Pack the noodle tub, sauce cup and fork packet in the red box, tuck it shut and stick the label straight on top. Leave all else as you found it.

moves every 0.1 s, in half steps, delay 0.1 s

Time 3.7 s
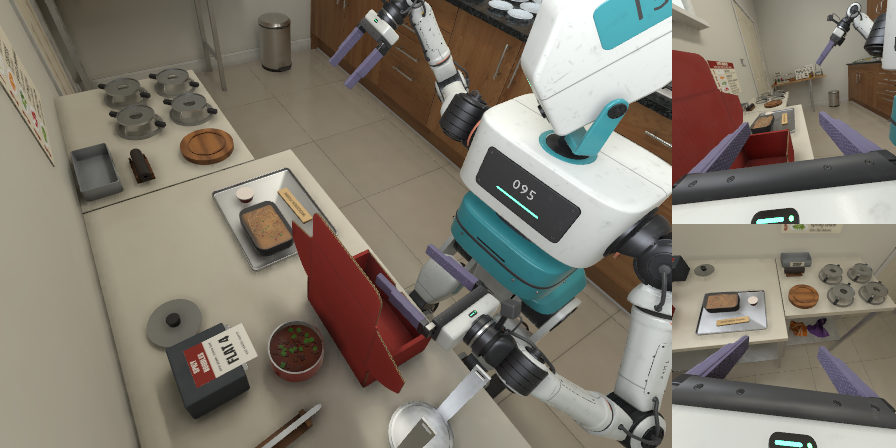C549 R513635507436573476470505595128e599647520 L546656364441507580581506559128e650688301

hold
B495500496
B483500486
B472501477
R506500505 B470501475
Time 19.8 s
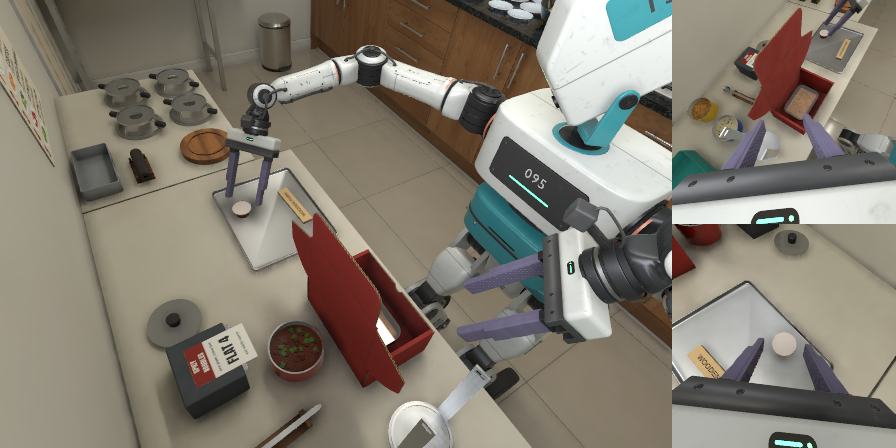C549 R452688429482582445405501532074e532624497 L557625321446582519532500595070e634625277

R494522487
R498508494501500502500
hold
R500500500
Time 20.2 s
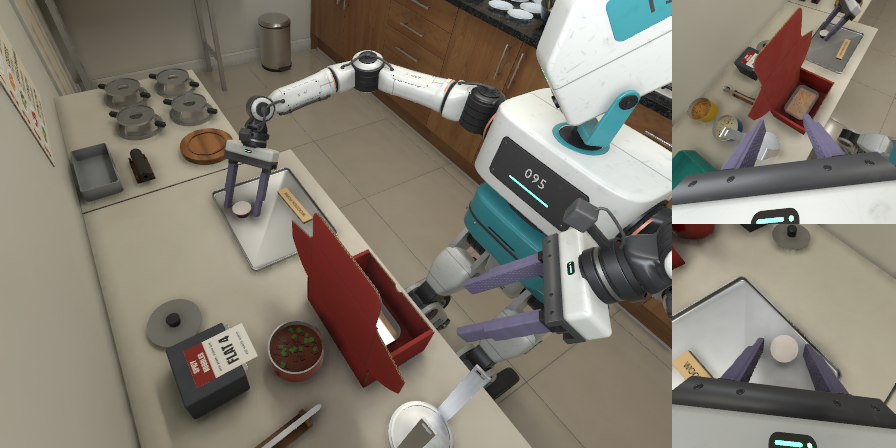C549 R451693426482582446405500532066e531625495 L557625321446582519532500595070e634625277

hold
hold
hold
hold
R502466499
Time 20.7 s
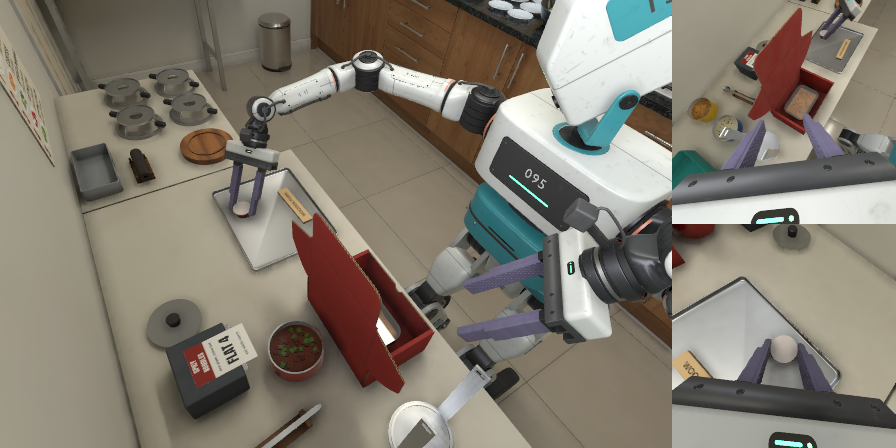C549 R451692427481582446405500532047e531625495 L557625321446582519532500595070e634625277

R509434495
R531430480
R556446464
R572462455
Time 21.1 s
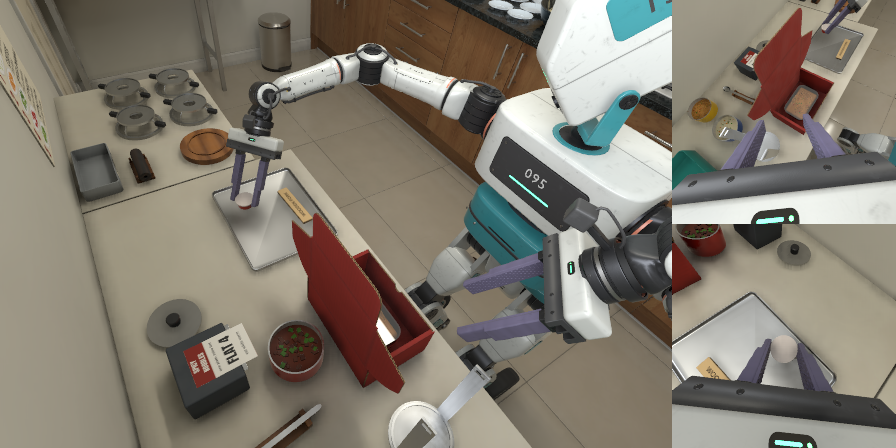C549 R458679422481582446406500533047e534621500 L557625321446582519532500595070e634625277

R583472450e521486527
R586478446e517484520
R586478446
R586478446
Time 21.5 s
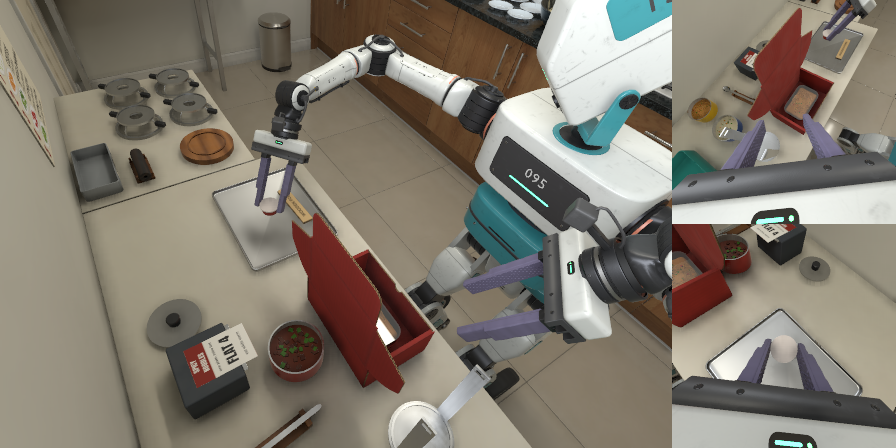C549 R477673411481582446406499533047e538618505 L557625321446582519532500595070e634625277

R586478446
R586478446
R585480445499498498500
R581484437
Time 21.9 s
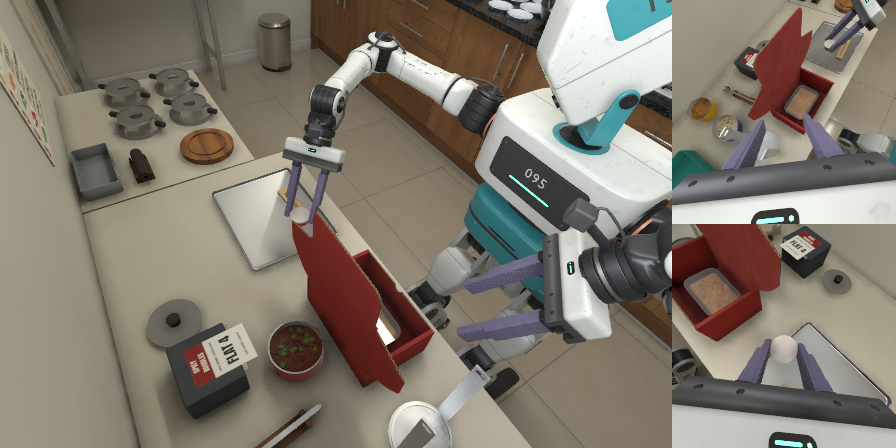C549 R496669399481582446405500532047e538616505 L557625321446582519532500595070e634625277

R573488430
R561492421e468468445
R555496412
R549498408
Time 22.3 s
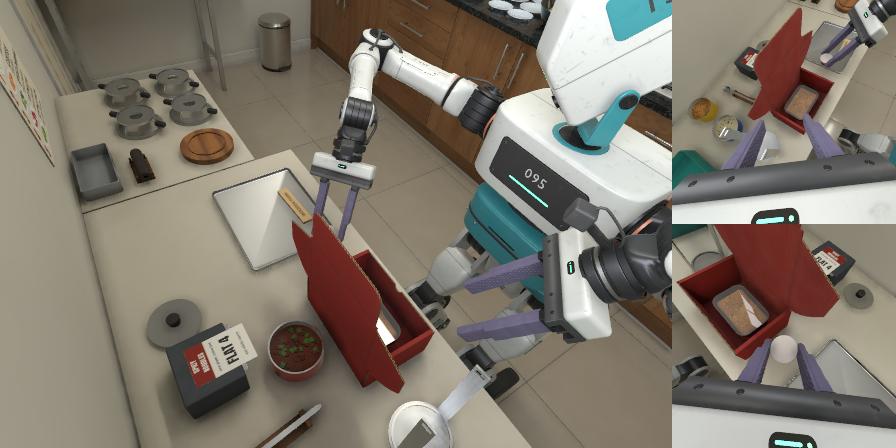C549 R510667381482582446405500532047e531610493 L557625321446582519532500595070e634625277

R547498408
R545498409
R545500409e479474404
R545500409e487474402
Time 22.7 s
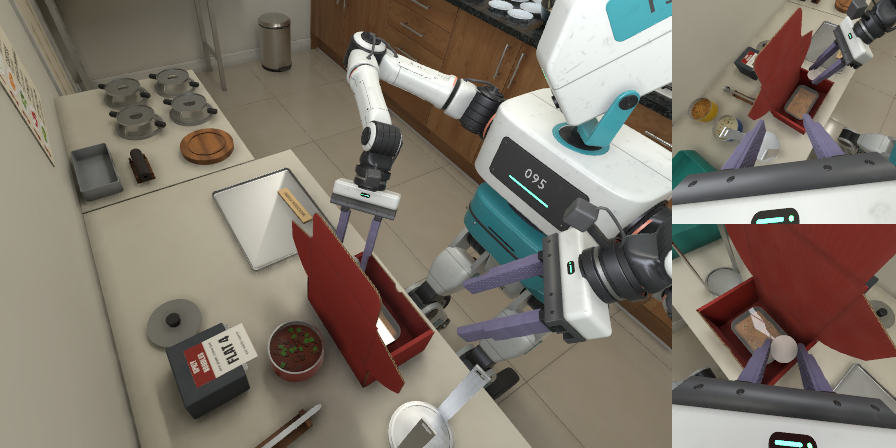C549 R521667361482582446405500532047e525605472 L557625321446582519532500595070e634625277

R547498408e492482400
R547498408e499488400
R543498414e505490408
R526500448
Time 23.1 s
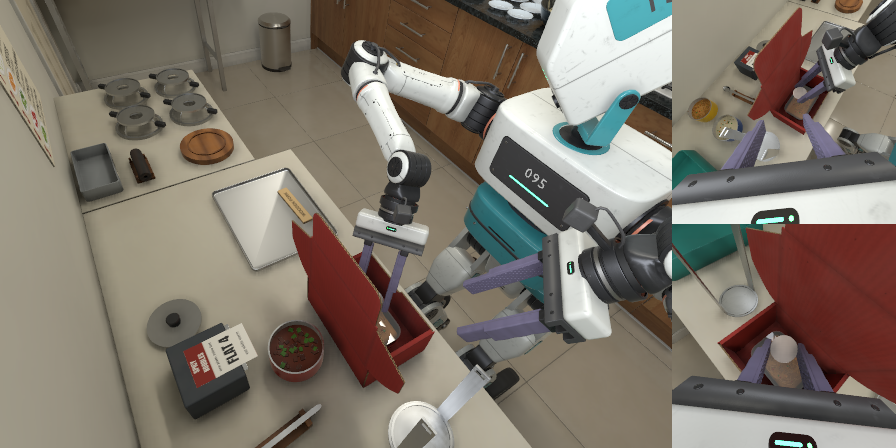C549 R531667341482582446405500532047e524601449 L557625321446582519532500595070e634625277

R508500485
hold
hold
R490522495
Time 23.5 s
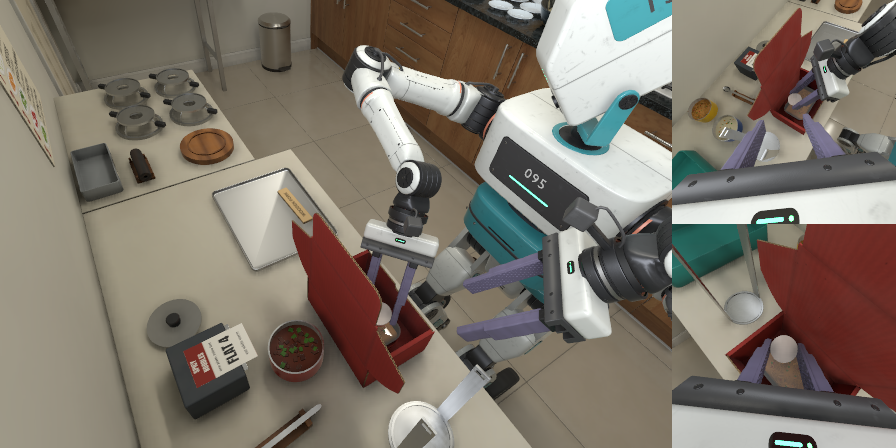C549 R532667339482582445405500532047e525601447 L557625321446582519532500595070e634625277

R483544491
R486558494
R496560499
R500552500
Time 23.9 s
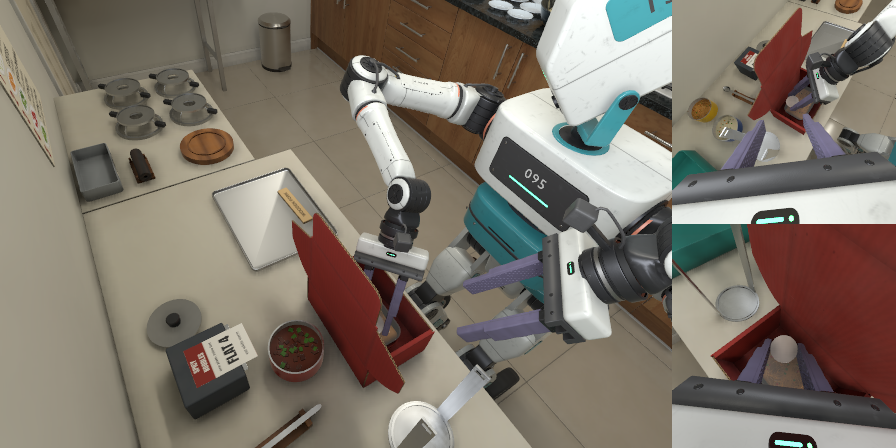C549 R529678337482582446405500532047e523608445 L557625321446582519532500595070e634625277

R500536500500500500517
R500520500e499506496
R501508502e501496498
R500502500
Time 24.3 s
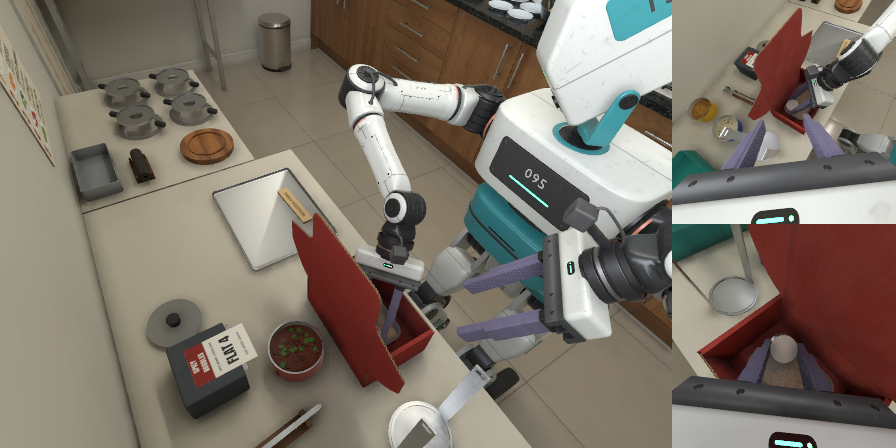C549 R529684337482582446405500532057e523610444 L557625321446582519532500595070e634625277

R500500500
hold
hold
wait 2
R507466523
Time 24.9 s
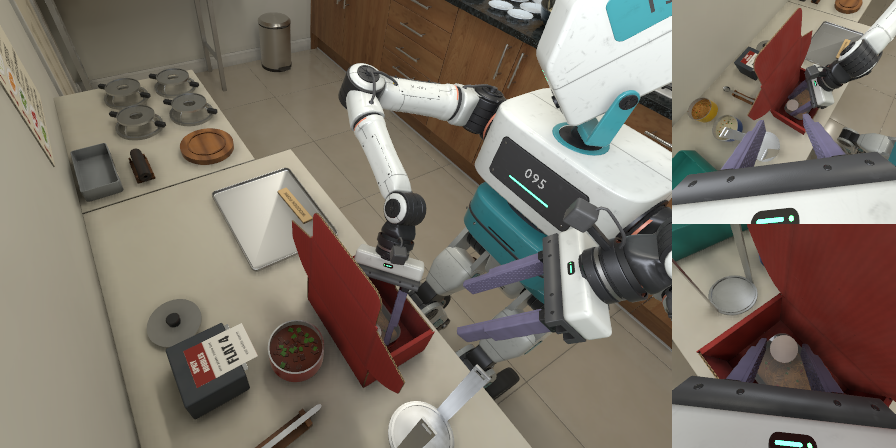C549 R529684337482582446405500532064e523610444 L557625321446582519532500595070e634625277

R513434548
R503430566
R486446577500500500496
R468466585e510490600
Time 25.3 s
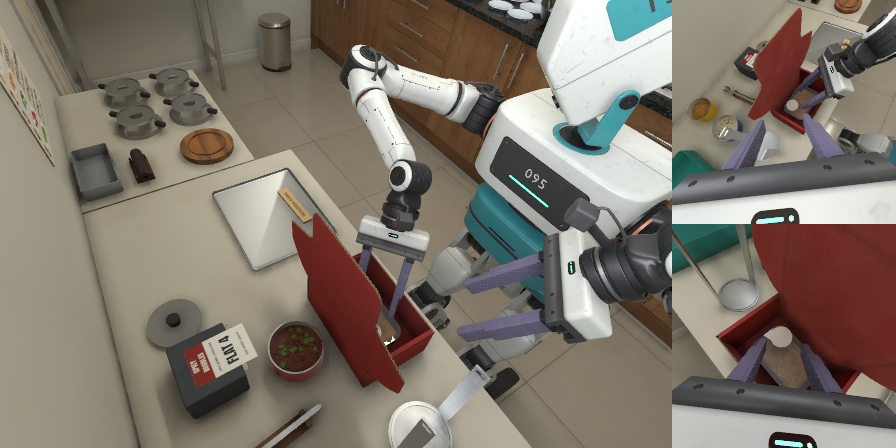C549 R530670351481581445405500532064e524604460 L557625321446582519532500595070e634625277

R453484592502500499494e513504605
R445492594e519514603
R445494594
R447494594
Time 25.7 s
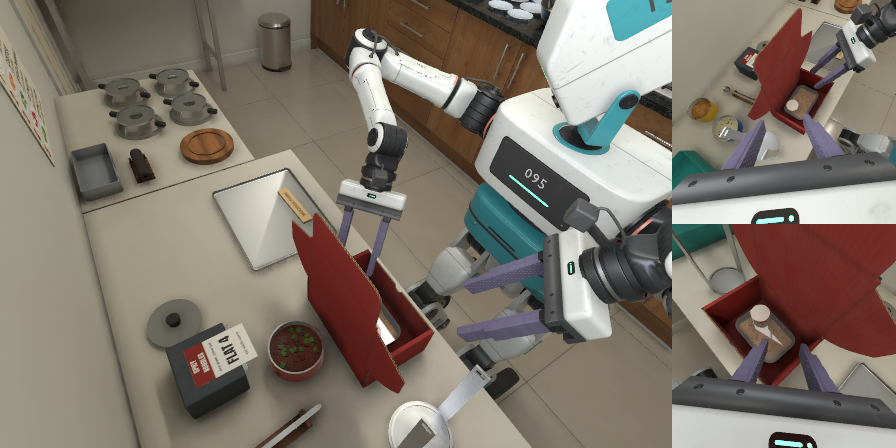C549 R518667372482582445405500532058e528606483 L557625321446582519532500595070e634625277

R447496594502498499496
R447498592502490499500
R448502591502480499500
R452508588502472501500
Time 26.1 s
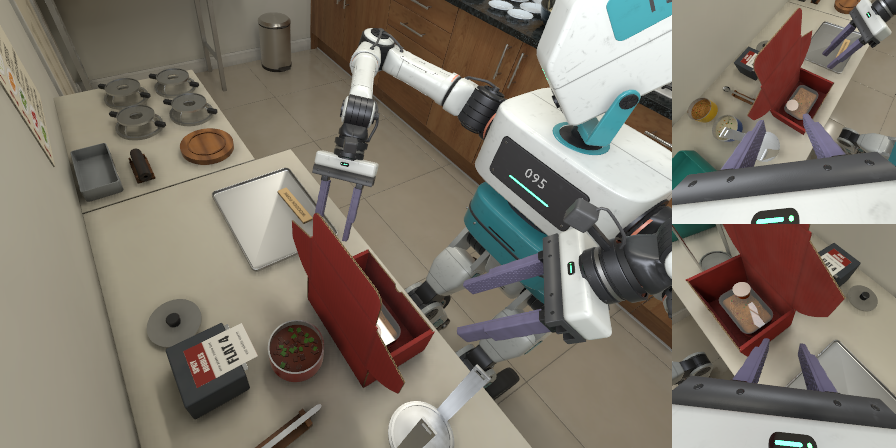C549 R508666390485582445404501527054e534612498 L557625321446582519532500595070e634625277

R456510582502466501500
R462512574502464501500
R465514569502462501500
R466514567502462501500e503502503
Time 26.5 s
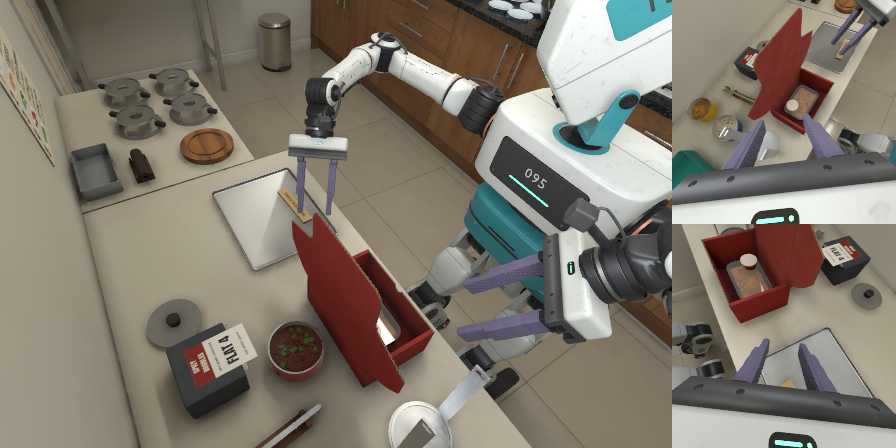C549 R498669410501582444400500498054e541619508 L557625321446582519532500595070e634625277

R468514566501462502500e497500497
R467512564502462501500e490500488
R466514567502464501500e481498479
R466516567502464501500
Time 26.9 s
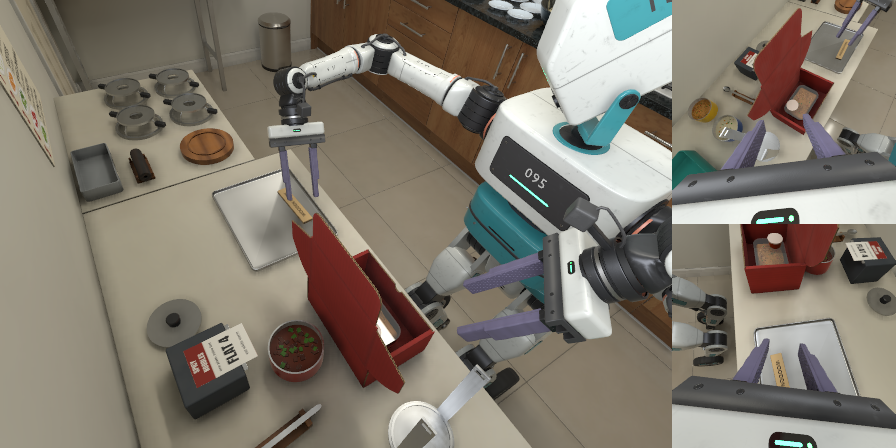C549 R491671423515583446404500473054e540619507 L557625321446582519532500595070e634625277

R467516569503462503500
R467514569503462503500
R469512564502466501500
R481508539502480501500
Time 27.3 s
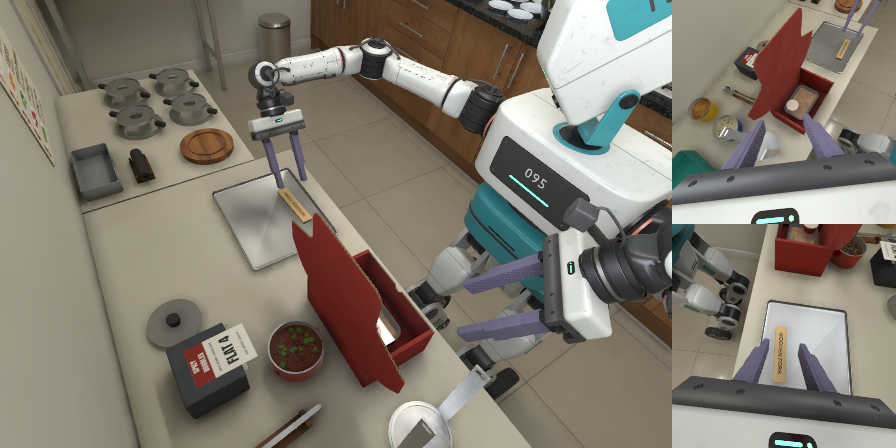C549 R484675438529583453415499447054e534619500 L557625321446582519532500595070e634625277

R493504512502492501500
hold
hold
R500532500
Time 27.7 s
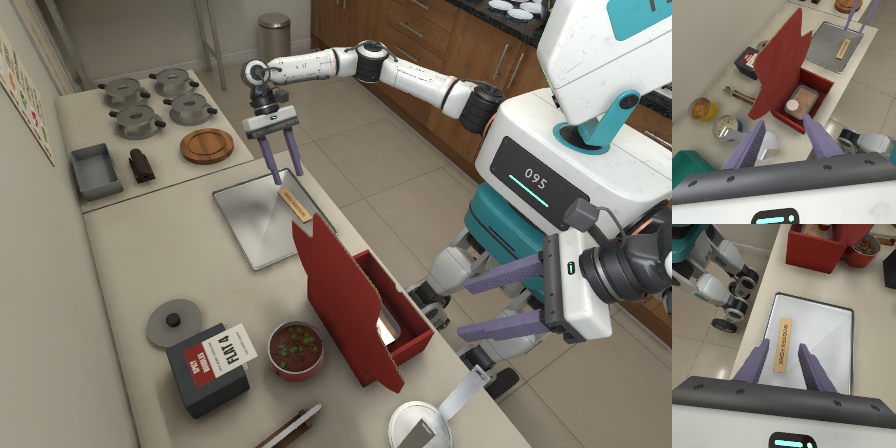C549 R483675441532584456419500442054e532619496 L557625321446582519532500595070e634625277

R504560499500498500500
R508564493
R510552486
R512542484
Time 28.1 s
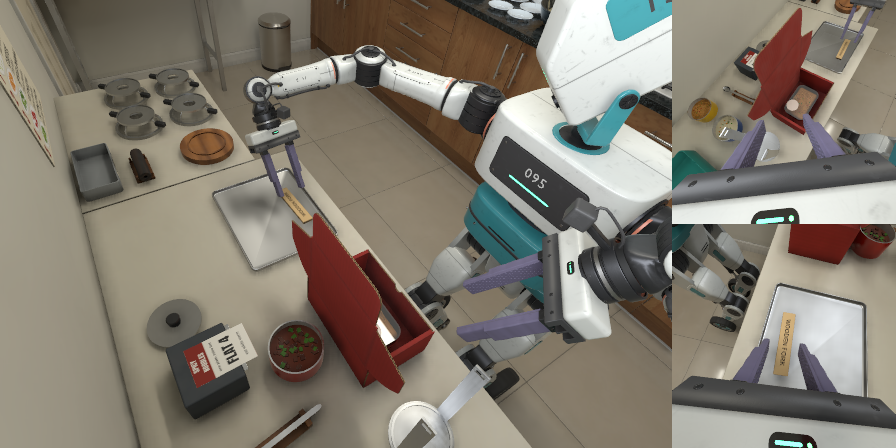C549 R484688440532584456420500441054e532623497 L557625321446582519532500595070e634625277

R512536484500500500472
R509522489
R503508497
R500502500
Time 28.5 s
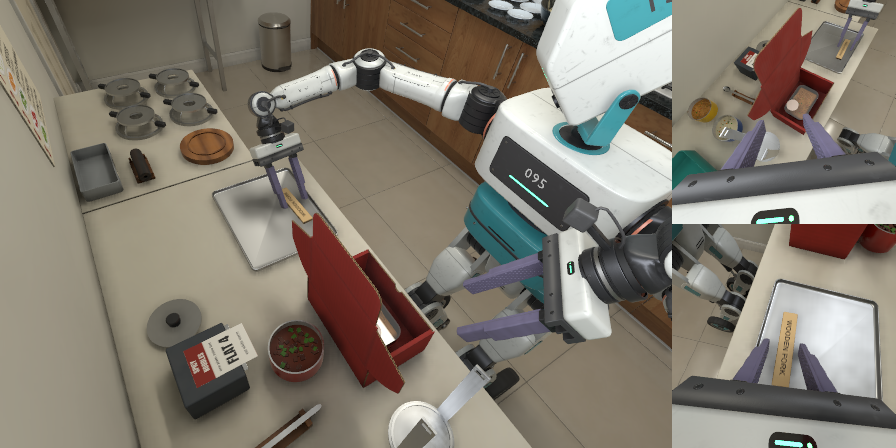C549 R486693437533584456420500441054e532625497 L557625321446582519532500595070e634625277

hold
hold
hold
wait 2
R501468498e503482503 Le499500498
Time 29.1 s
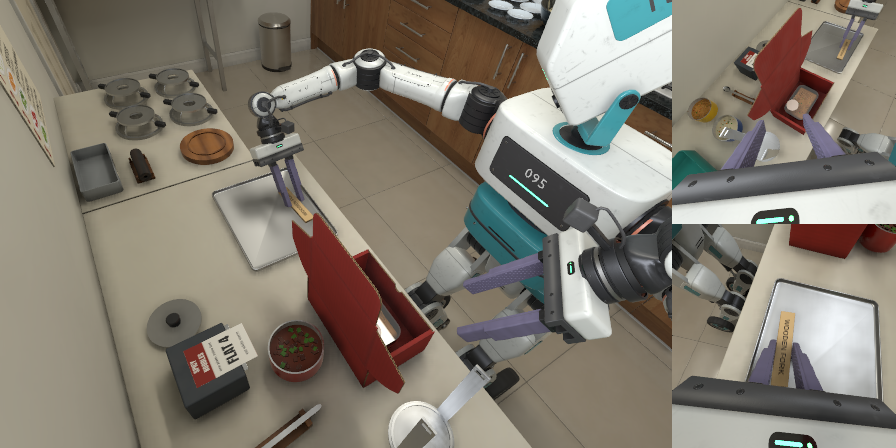C549 R486693437532584456420500441029e532625497 L557625321446582519532500595070e634625277

R506436492
R517428474
R530436453500502500500
R539448436500504500500
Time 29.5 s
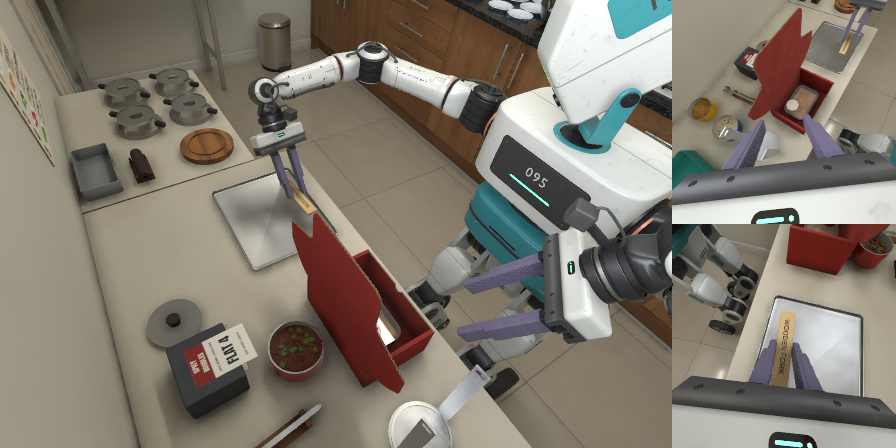C549 R490679431532584456419500441029e533620499 L557625321446582519532500595070e634625277

R546460423500504500500
R548466418499504498500
R550468418499506498500e497482490
R550472416
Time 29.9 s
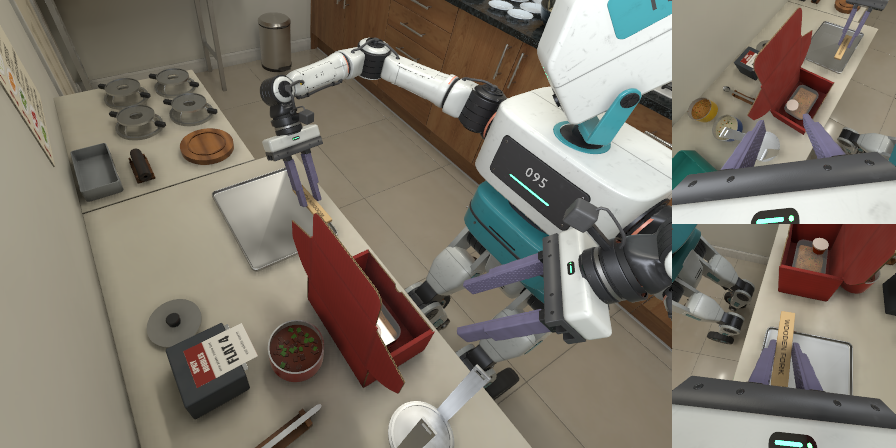C549 R500671414530584455417500445029e533617497 L557625321446582519532500595070e634625277

R550478416498504501500
R549486414
R549494414
R549500414e480484454
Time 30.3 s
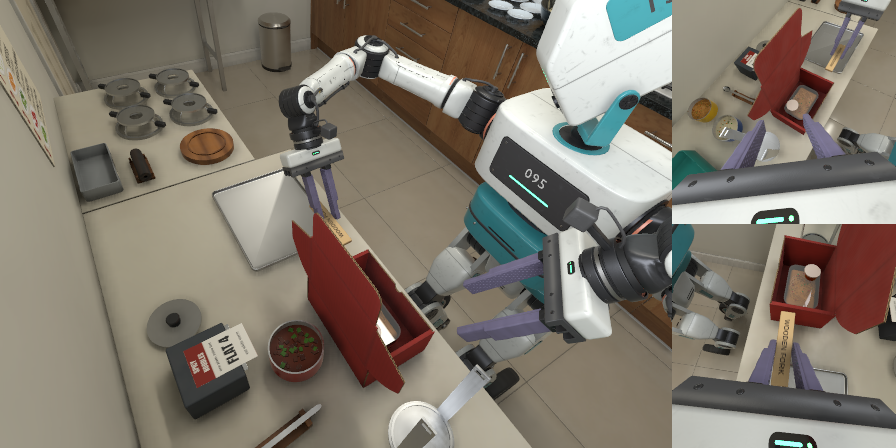C549 R511668395529584455416500446029e529614490 L557625321446582519532500595070e634625278

R549500414499502498500
R549498414
R550500411498502501500
R548500412
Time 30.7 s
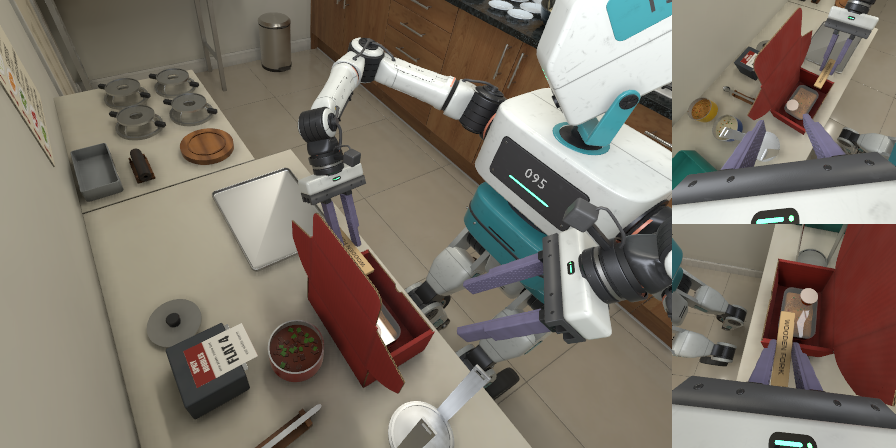C549 R521668378529584455415500447029e526612481 L557625321446582519532500595070e634625278

R549500414e488482433
R549500414500502500500e490482428
R546500419e494486433
R528500449e498490459
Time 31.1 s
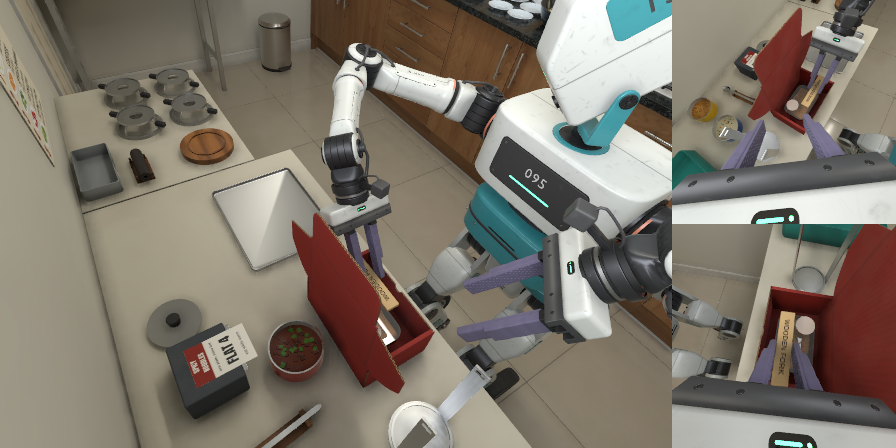C549 R534668356528584454415500448029e523607462 L557625321446582519532500595070e634625278

hold
hold
hold
R500500500
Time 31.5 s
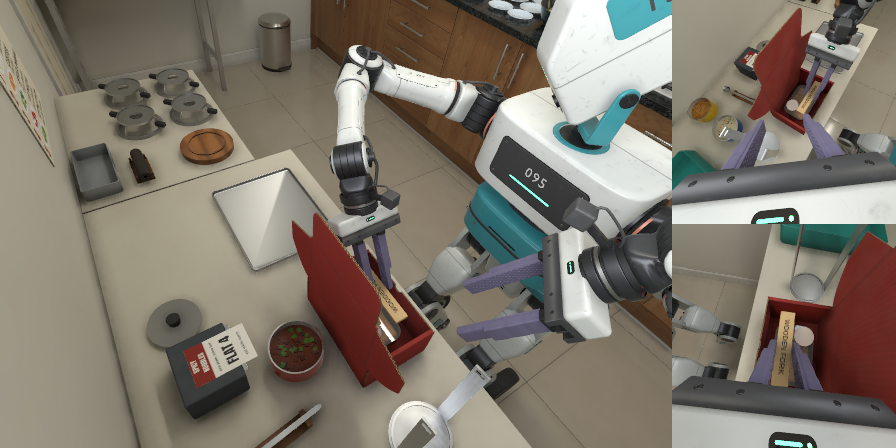C549 R534668354528584454415500448029e523607460 L557625321446582519532500595070e634625277

R500500500500500500500
R498512501
R497536503
R497554503
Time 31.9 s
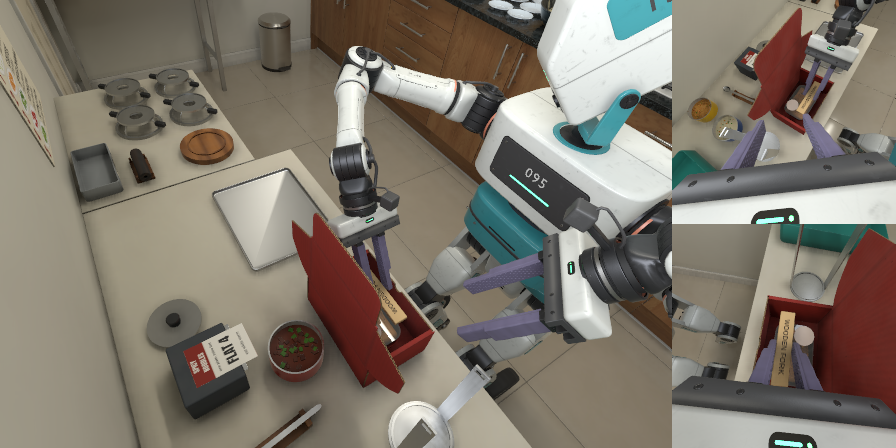C549 R534671354528584454415500448029e522609460 L557625321446582519532500595070e634625277

R498558501
R500552500
R500540500
R500526500500500500513
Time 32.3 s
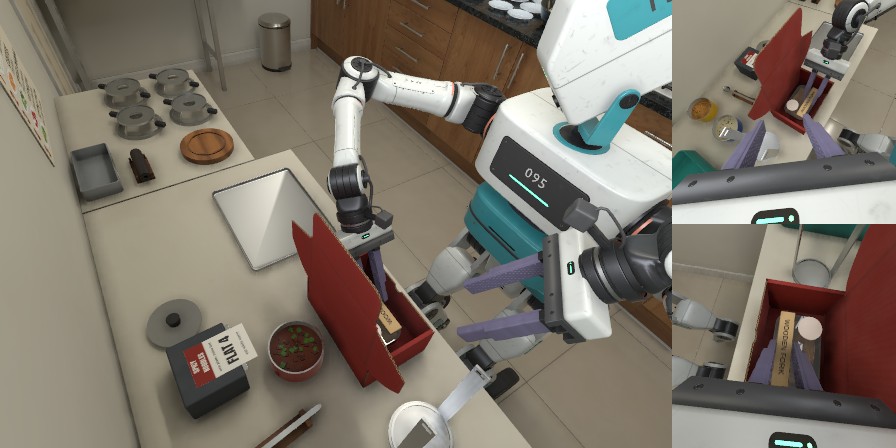C549 R534682355528584454415500448029e521613460 L557625321446582519532500595070e634625277

R500512500
R499504498
hold
R500500500
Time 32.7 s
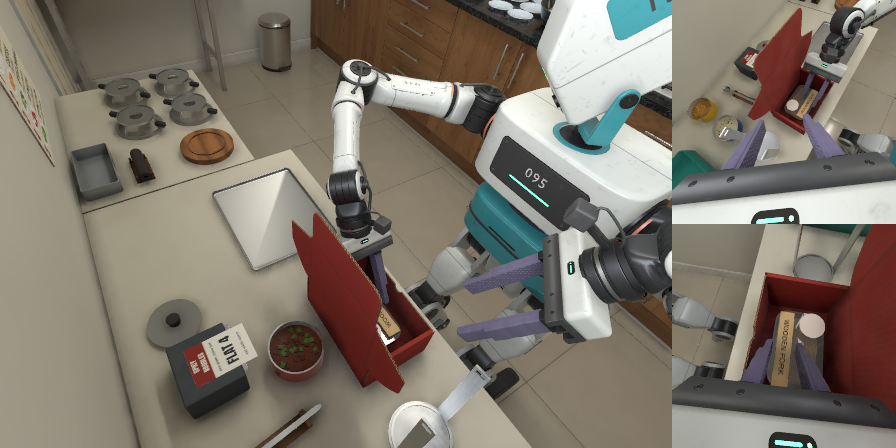C549 R534685354528584454415500448042e521615459 L557625321446582519532500595070e634625277

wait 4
R487466521 L483510486499516498493e507496496
R476432539 L466520471497532497485e503500497
R470420547 L460524466498536499500e489508504
R467424550500500500497 L459524469499536498479e477510507
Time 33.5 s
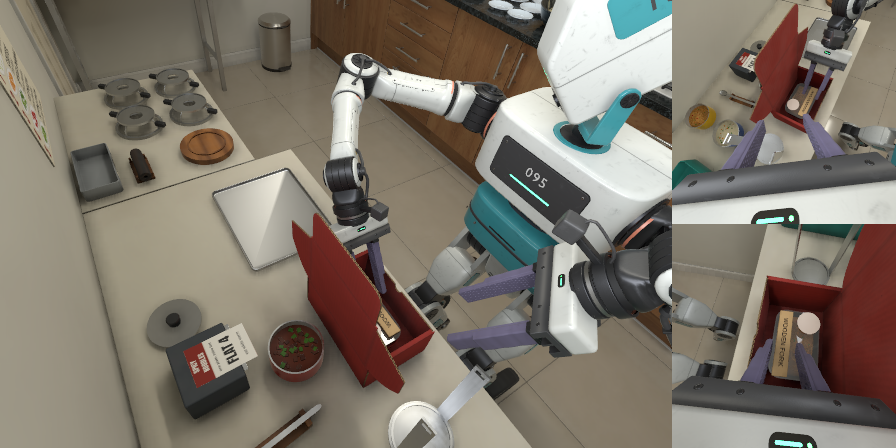C549 R531675360528584453414500448042e522611467 L552628317450583526547500588058e633626278

R460426552e513478544 L461524468499536498500
R454428554e514478538 L461524468498534499493
R450430555e512482532 L460524466498534499500e465484515
R450432555502500499496e510486524 L462524464498536499493e462474520
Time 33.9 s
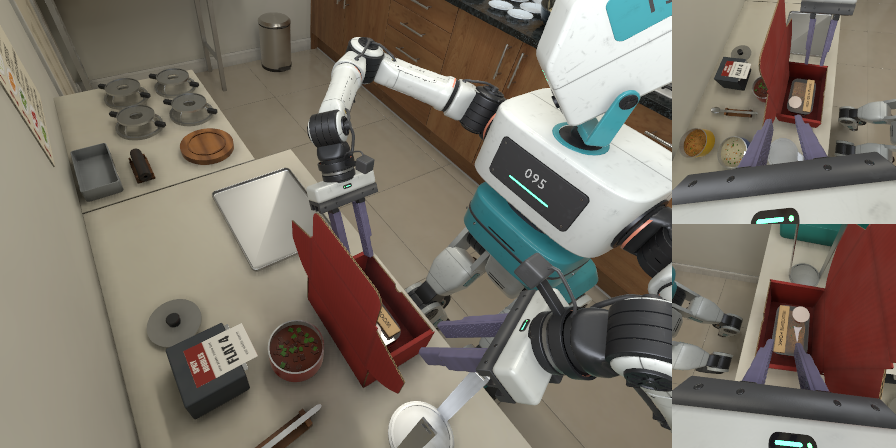C549 R522660370528584453414499448039e525607474 L544632311459584537567499575041e628626280

R447432554e510484518 L462522464498536499500
R441434547e508482506 L465522467496532499500
R429446526 L477514480496518499500e470476520
R418458504 L492504494498506501500
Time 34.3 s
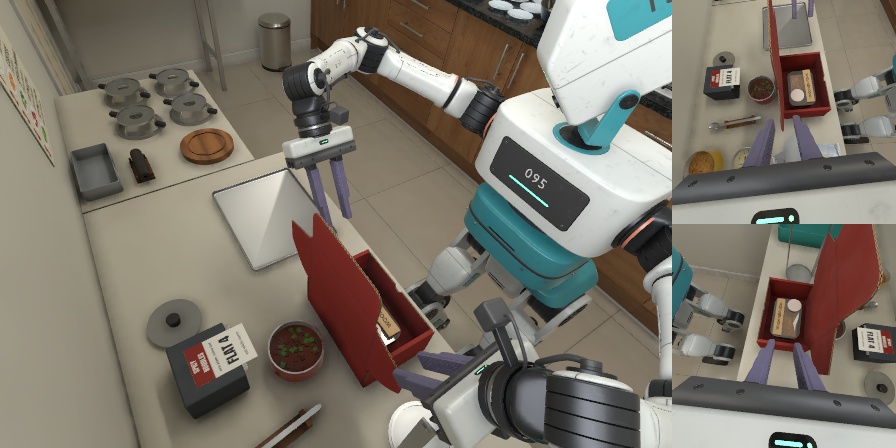C549 R510645382528584453414500448035e527604478 L536638303472585545584499554034e617621285

R414474485 L499500498
R415490469502500501500
R442500474
R478502488
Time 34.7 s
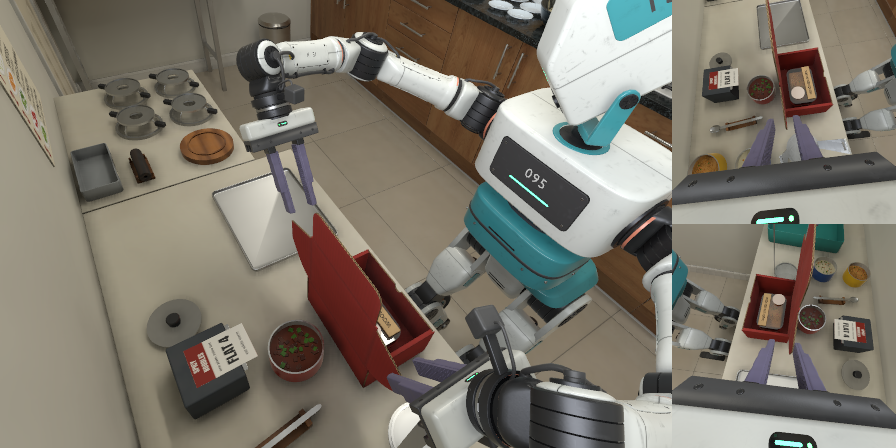C549 R492638380529584454415500448035e524601462 L535638302473585545586499551034e616619286

R495502497
hold
hold
hold
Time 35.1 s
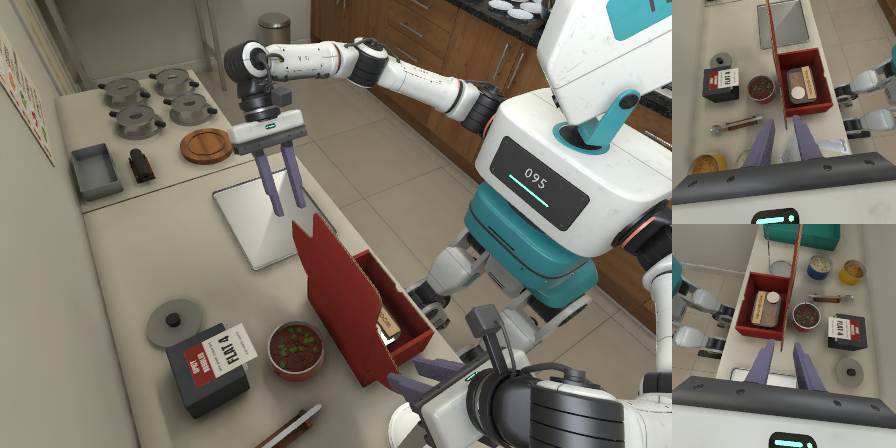C549 R489638379528584454415500448035e524601458 L535638302473585545586500552034e616619286

R506514494500502500488 L498514507500500500489
R515528487500502500483 L494528514500498500483
R514532485 L492534515
R510530484500500500482 L492528515500500500475
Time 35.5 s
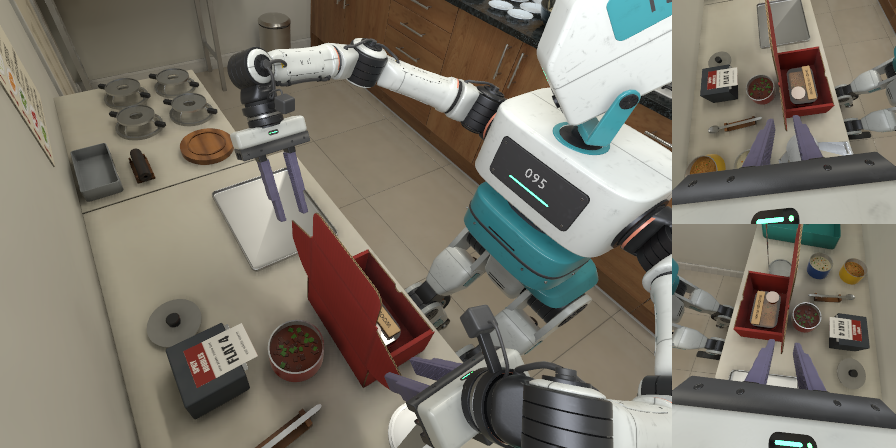C549 R490641377527585454414500449028e524603459 L535641304473585545585499552034e617621285

R508528485500502500500 L492526515502500499500
R509524487 L491524513
R504514493 L496516507
R501506498 L499504502
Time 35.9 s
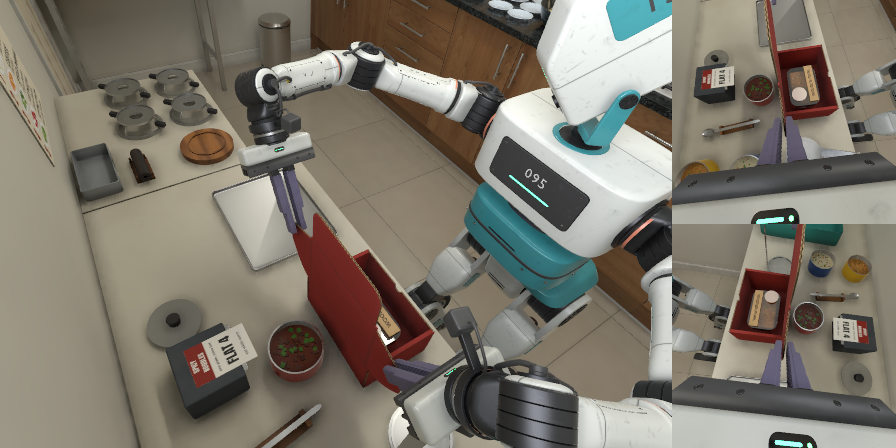C549 R493648374527585454414500450010e523605460 L533648307473585546585499552009e617625285

hold
hold
R505500503500516500500 L505498503498484501497
R512500507500530500500 L511498507498470501500
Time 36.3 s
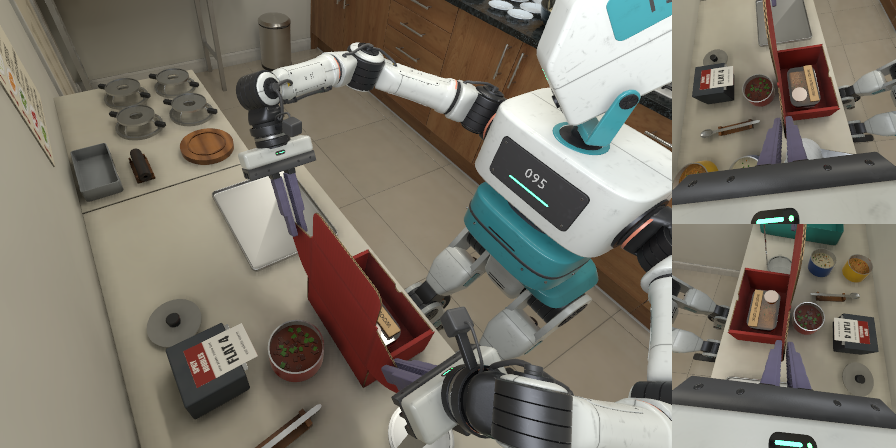C549 R493648374526585453413500451010e523605463 L532648307472585545584499554009e619626284

R517496507500536500500e514482559 L514498512501464502500
R516498505500536500500e516480554 L512500513501464502500
R516500504500534500500e514488546 L510502512500464500497
R518500503499534498500 L510502512502464499500
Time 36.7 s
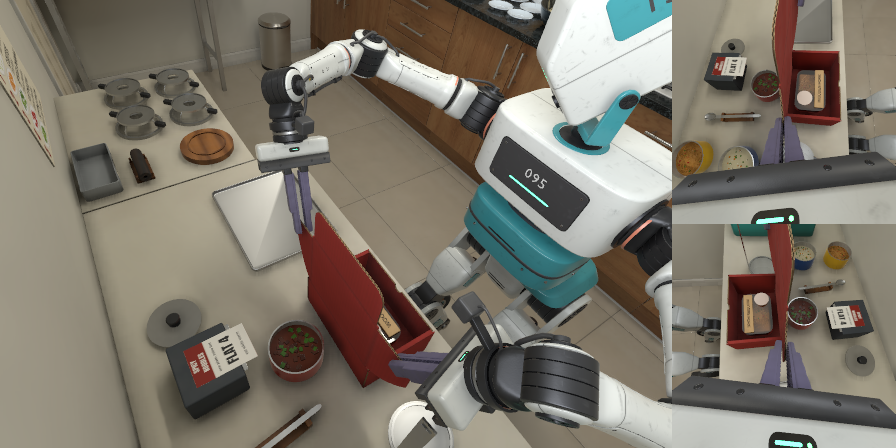C549 R496648375512585448403500476010e526602475 L535648310460585535567501574002e627629280

R517500501499536498500 L510502512502464499500
R517500501500536500500 L508502512499464498500
R516498499500536500500 L507502515499464498500
R516498497499536498497 L507502515502464499505
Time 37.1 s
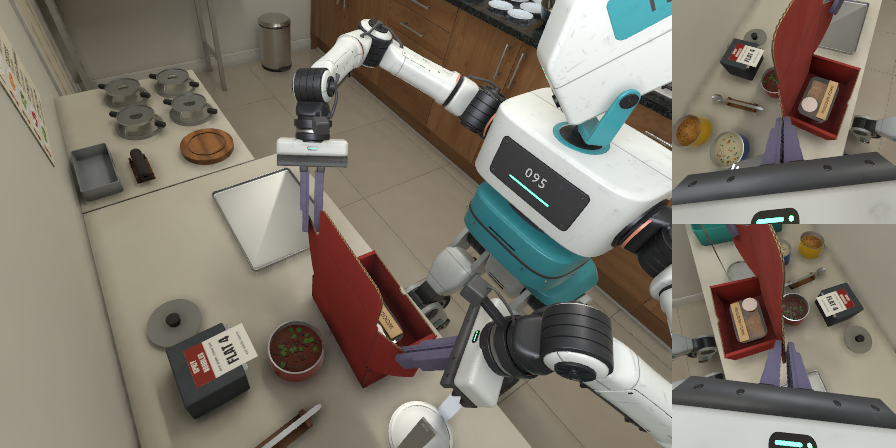C549 R500648376498585447400500504010e529599481 L537648313452585523544501590002e632629278

R515500495499534498500 L505502515502464499500
R517500495500534500508 L503500516501466498500
R517500493500536500500 L503500516501466498500
R515500493500536500500e513466488 L503502516500464500500
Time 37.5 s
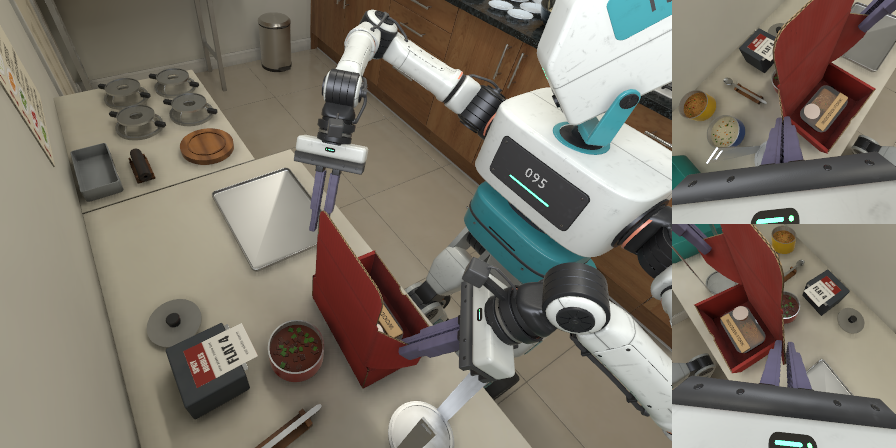C549 R504648375484584449405500530007e532594482 L538648316447585509518500598002e631627279

R510500493499538498500 L501502516500464500500
R512500492499538498500 L499500517502466499500
R514500490500536500500 L497500518502466499500
R514500490500536500500 L497500518502466499500
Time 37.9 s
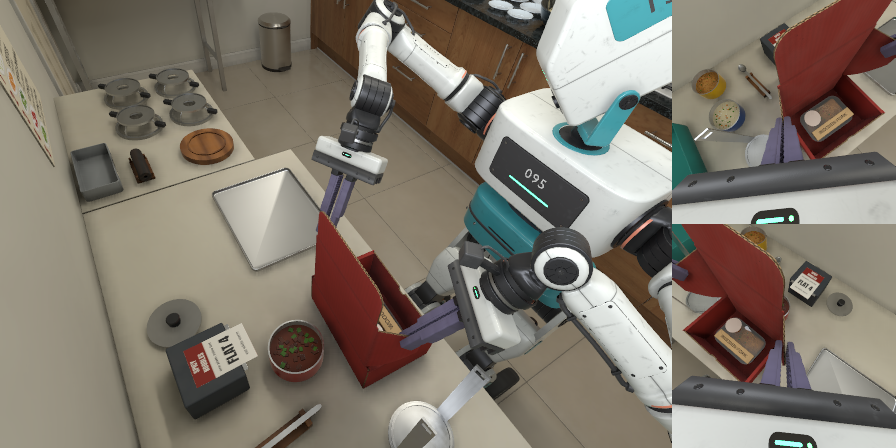C549 R506648374472584454415501553009e534589479 L539648319447584496493501600002e627626280

R514500490500536500500 L497500518502466499500
R514500490500536500500 L497502518500466500500
R515502489499536502500 L498504520499466502500e467474521
R519506492495534506500 L503506522498468507500e474470518
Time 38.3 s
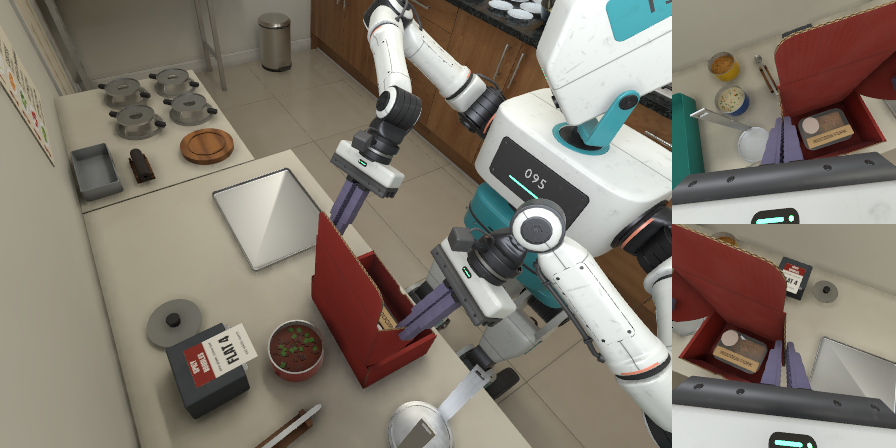C549 R509648371459584465435500576009e536580468 L538648323450584479462501593002e616620286

R525514499492532507500 L512514526499472509500e483472514
R533522505490528507500e518474469 L520524530499474511500e487474512
R536530510491518505500e513482481 L526534530500484508500e495480506
R534536515491508505500 L529540527502494506505e504490499
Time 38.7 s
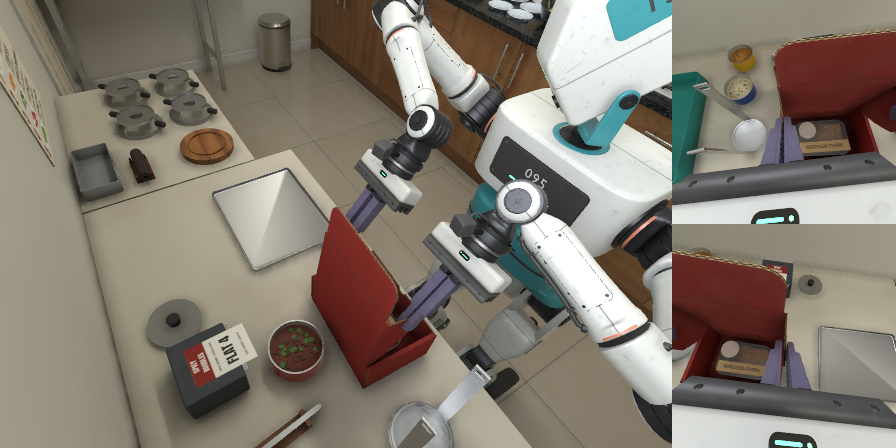C549 R515651371448580470452501588009e539575462 L540650327449579466444499583003e614616288

R530542516492502502500 L530548522503500503500e508506493
R526544515494500502500 L527552519502504501500e506518494
R521546513494498502500 L522556516502504499500
R517546509494498502500 L519556513500504500500
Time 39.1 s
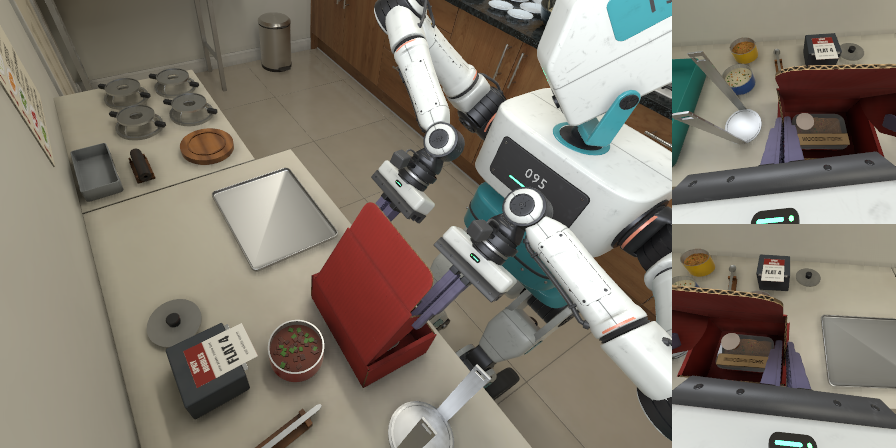C549 R521659374445577468455505589009e539575461 L546658332444575465442494581003e615616287

R510530505 L511538507
hold
hold
hold
